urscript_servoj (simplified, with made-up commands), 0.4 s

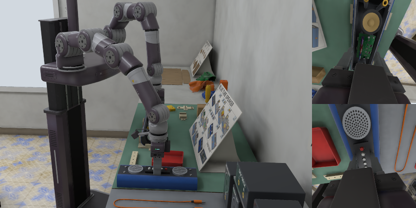R joints 18 78 15 47 0 40 -38, 551 -345 58, 0 0 -100, 35 -94 -1, 38. L joints -25 39 36 97 -1 8 -44, 367 45 122, 0 0 -100, -94 -34 0, 66. Torso joints 854. Base. Camera 966 -1342 697, -37 87 -33, 92 40 1
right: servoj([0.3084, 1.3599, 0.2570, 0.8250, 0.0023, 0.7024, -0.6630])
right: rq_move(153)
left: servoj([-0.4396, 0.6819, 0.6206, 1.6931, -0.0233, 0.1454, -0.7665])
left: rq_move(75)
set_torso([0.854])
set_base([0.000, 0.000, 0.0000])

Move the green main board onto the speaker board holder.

right: servoj([0.3071, 1.3717, 0.2553, 0.8164, 0.0025, 0.6992, -0.6623])
right: rq_move(180)
left: servoj([-0.4381, 0.6821, 0.6206, 1.6932, -0.0229, 0.1461, -0.7682])
set_base([0.000, 0.000, 0.0001])
